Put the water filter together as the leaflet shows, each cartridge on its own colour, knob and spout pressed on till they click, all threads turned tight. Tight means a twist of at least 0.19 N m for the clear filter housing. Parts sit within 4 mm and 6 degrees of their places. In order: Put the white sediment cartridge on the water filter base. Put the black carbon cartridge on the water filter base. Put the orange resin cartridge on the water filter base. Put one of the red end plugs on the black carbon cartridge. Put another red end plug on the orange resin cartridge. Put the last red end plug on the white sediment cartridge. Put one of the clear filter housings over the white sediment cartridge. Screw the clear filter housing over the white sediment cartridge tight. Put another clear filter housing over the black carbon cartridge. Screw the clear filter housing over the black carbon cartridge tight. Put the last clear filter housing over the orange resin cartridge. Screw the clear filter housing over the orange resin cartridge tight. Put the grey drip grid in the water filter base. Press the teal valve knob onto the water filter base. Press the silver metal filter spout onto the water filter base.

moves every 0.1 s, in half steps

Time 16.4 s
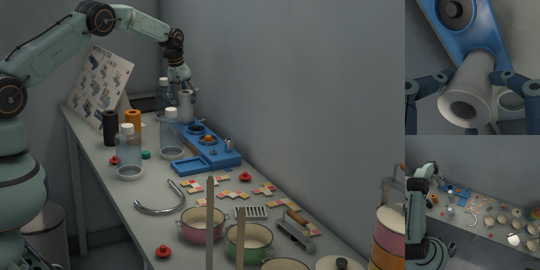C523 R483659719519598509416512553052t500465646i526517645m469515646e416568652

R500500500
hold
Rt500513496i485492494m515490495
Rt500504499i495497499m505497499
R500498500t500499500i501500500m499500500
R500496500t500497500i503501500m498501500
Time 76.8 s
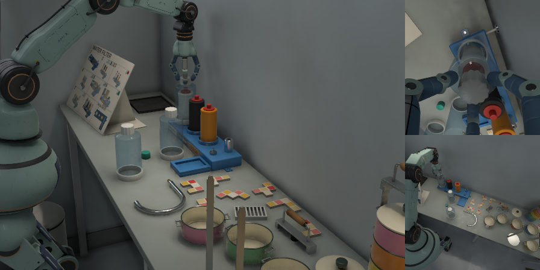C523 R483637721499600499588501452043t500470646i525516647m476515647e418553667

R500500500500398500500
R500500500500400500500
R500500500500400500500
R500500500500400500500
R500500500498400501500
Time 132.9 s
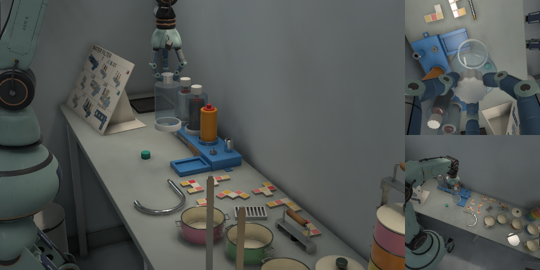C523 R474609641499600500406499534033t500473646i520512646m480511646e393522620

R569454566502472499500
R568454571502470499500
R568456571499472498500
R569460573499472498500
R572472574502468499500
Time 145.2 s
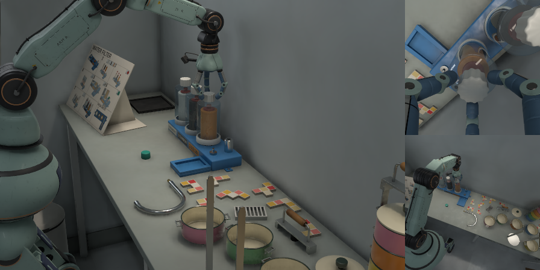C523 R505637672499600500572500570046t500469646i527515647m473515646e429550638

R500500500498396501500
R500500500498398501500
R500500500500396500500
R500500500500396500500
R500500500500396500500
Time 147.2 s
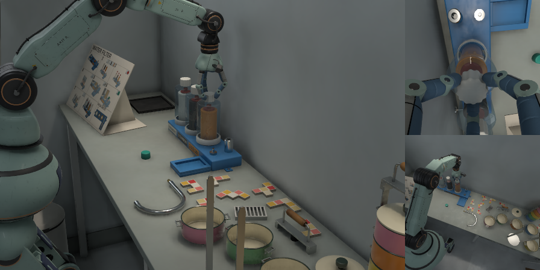C523 R505637672498600500404499528034t500475645i521511646m478514646e429550639

R502500499500606500500t500516493i477488487m520486489
R502500499500604500500t500518492i475486485m522485488
R502500499499604498500t500519491i474486484m524484487
R502500499499606498500
R502500499500604500500m523484487
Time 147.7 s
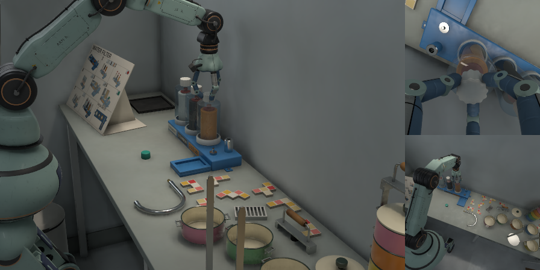C523 R505637672499600500471500596033t500475645i521511646m478514646e429550639

R502500499500604500500
R503500497500606500500
R503500497500604500500
R503500497500606500500
R501500497500606500500
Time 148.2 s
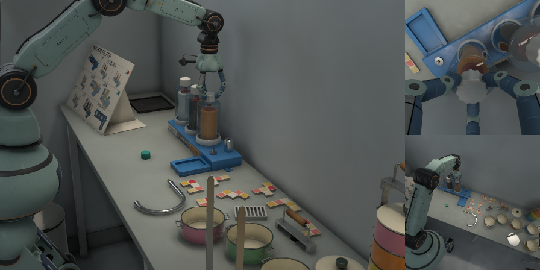C523 R505637673499600500563501577033t500475645i521511646m479514646e429550639

R501500496500606500500
R501500496500606500500m522483487
R501500496500604500500
R501500496500604500500
R501500496500602500500
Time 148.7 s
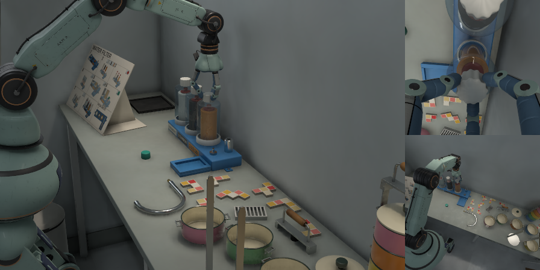C523 R505637673499600500599501490033t500475645i521511646m479513646e429550639

R501500496500606500500
R499500496500606500500
R499500496500598500500
R499500496500562500500
hold
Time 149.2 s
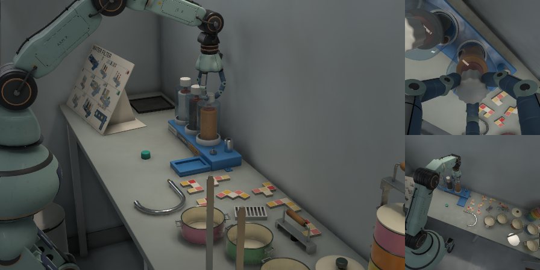C523 R506637673499600500558501418033t500475645i521511646m478513645e429550639

hold
R499498498500500500500i473488484m521483487
hold
Rt500515494i479490489m517487491
Rt500505498i493496497m506496498
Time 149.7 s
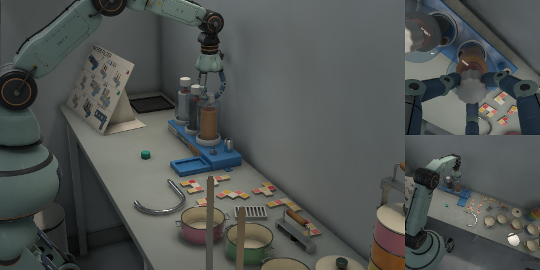C523 R506637673499600500556501417034t500474646i521511646m478512646e429550639

R497500497500496500500t500499500i501500500m500501500
R497500499500490500500t500497500i503501500m498502500
R499500498500480500500t500497500i503502500m497502500
R499500498500446500500
R500500500500414500500
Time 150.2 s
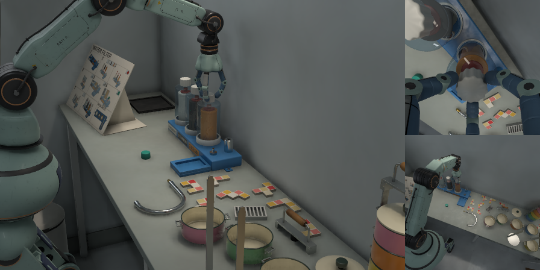C523 R505637672499600501578501437042t500470646i525513647m475515646e429550638

R501500502498398501500t500501500
R500500500498396501500t500501500i502502500
R500500500500396500500t500499500m499500500
R500500500500398500500i502502500m499501500
R500500500500396500500t500498501m498501501
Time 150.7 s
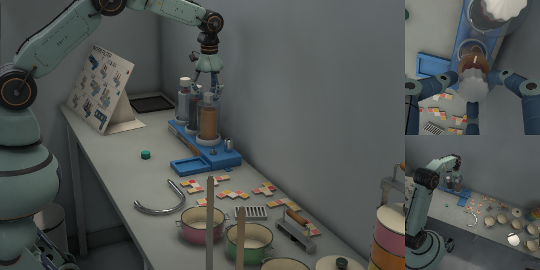C523 R505637672499600500596501529045t500470646i527515647m474515646e429550638

R500500500500396500500
R500500500498398501500
R500500500498396501500
R500500500500396500500
R500500500500398500500
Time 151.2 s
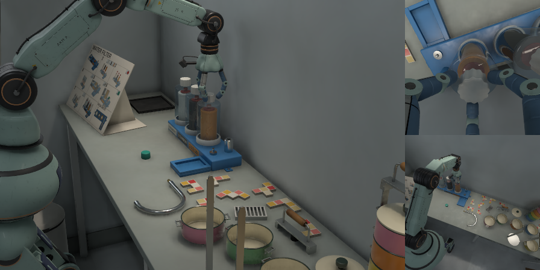C523 R505637672499600500531500595047t500469647i527515647m473516647e429550639

R500500500500396500500
R500500500500398500500
R500500500500398500500
R500500500498396501500
R500500500498396501500
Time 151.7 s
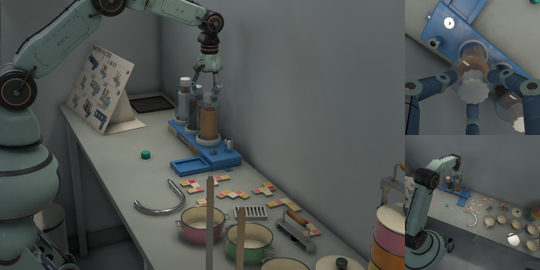C523 R505637672499600500439499579047t500469647i527515647m473516647e429550639

R500500500500398500500
R500500500500396500500
R500500500500396500500t500505500i496498500m505497500
R498500501500398500500
R500500500500406500500t500505500i496498500m505497500
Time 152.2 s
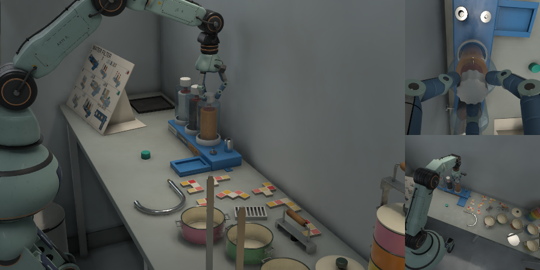C523 R505637672499600500400499495039t500473647i524514647m476514647e429550639

R500500500500442500500t500505500i496498500m501499500
R500500500500478500500t500506500i496498500
Rt500500499i496497500
R498500501500508500500t500508496i491494496m513494495
R498500501500544500500t500517493i482489490m523488489
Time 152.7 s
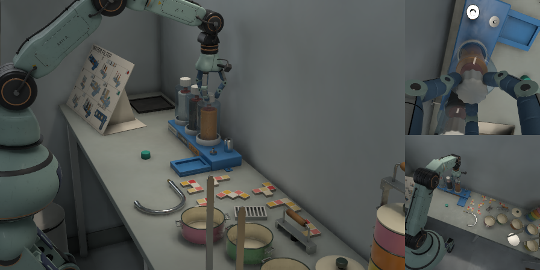C523 R505637672499600500401499483035t500475647i522511647m477513647e429550639

R500500500500584500500t500518493i481489490m523488489
R499500498500602500500t500517493i481491490m520488490
R499500498500606500500i479491489m520487489
R500500500500604500500t500519491i477489487m523485487
R500500500500604500500t500521490i475487485m526484485
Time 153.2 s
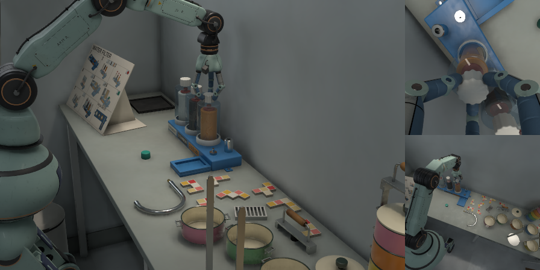C523 R505637672499600500429499570033t500476646i521512646m478513647e429550639

R500500500500604500500i474487485m527483484
R500498500500606500500t500521490
R502498499500606500500
R502500499500604500500
R502500499500604500500
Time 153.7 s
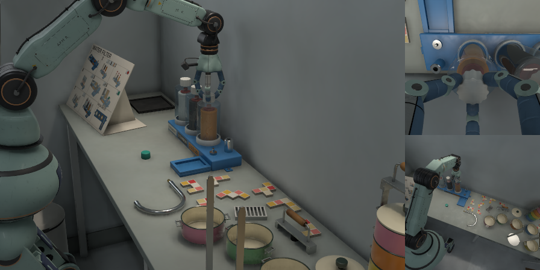C523 R505638672499600500519500598033t500476646i521511646m478513647e429550639

R502500499500606500500
R502500499500604500500
R501500497500606500500i473488484m526482484
R501500497500606500500
R501500497500606500500
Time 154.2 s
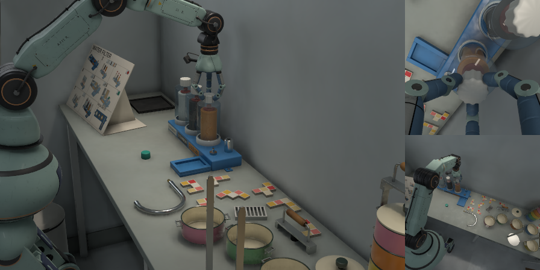C523 R505638673498600500592501538033t500476646i521512646m478513647e429550639

R503500497500604500500
R503500497500606500500
R501500496500604500500
R501500496499606498500
R501500496500606500500
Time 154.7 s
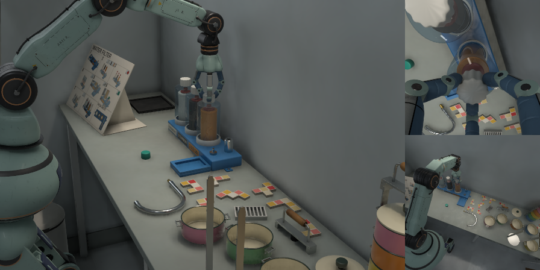C523 R505638673499600500583501444033t500476646i521511646m478512647e429550639

R501498496500598500500
R501498496500560500500i473488484m525482484
R499498496500522500500
hold
hold
Rt500516493i479491489m520486489
